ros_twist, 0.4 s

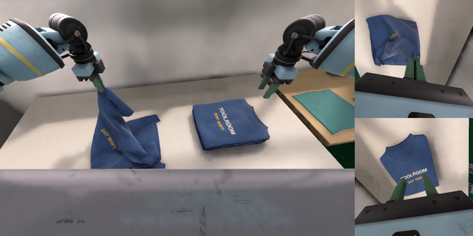R 506 -343 1074, 0 0 -100, -100 0 0, 43. L 526 304 1072, -1 0 -100, 100 1 -1, 3. Base. Head 0 52. Camera 92 -2 1432, 62 0 -79, 0 -100 0

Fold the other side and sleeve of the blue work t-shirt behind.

right_twist: {linear: {x: 0.000, y: 0.000, z: 0.000}, angular: {x: 0.00, y: 0.00, z: 0.00}}
right_gripper: {position: 0.043}
left_twist: {linear: {x: 0.000, y: 0.000, z: 0.000}, angular: {x: 0.00, y: 0.00, z: 0.00}}
left_gripper: {position: 0.003}
cmd_vel: {linear: {x: -0.008, y: 0.082}, angular: {z: 0.031}}
head: {pan: 0.00, tilt: 0.00}
